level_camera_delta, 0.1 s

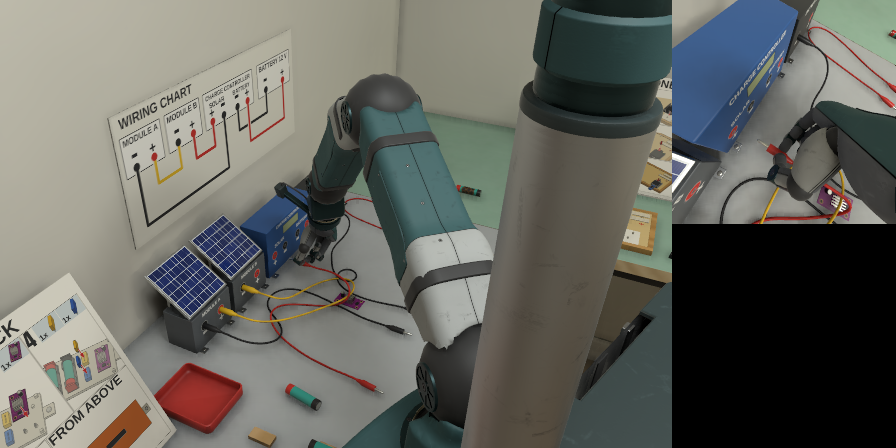R -66 773 1033, -44 87 -23, 45 43 78, 0, tips 19 34 107, 19 53 109, 6 45 62. Base. Camera 811, 0 54 84, 100 0 0

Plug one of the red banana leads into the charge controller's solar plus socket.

R497500502501498500500t499508495i502491494m500500500
